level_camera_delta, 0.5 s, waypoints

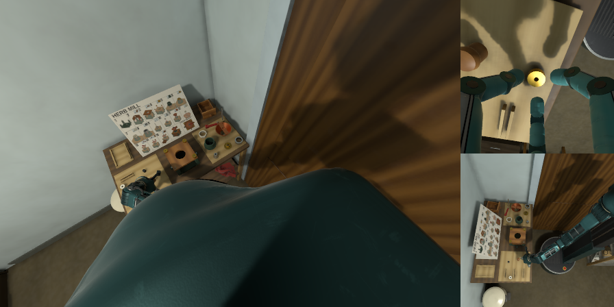R -420 857 192, 0 100 0, 34 0 -94, 37, tips 0 -27 153, 23 13 152, -23 13 153. Base. Camera 1702, 0 89 45, 100 0 0

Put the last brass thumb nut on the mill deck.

R500521500500500500501t500500500i500500500m500500500 B500500500
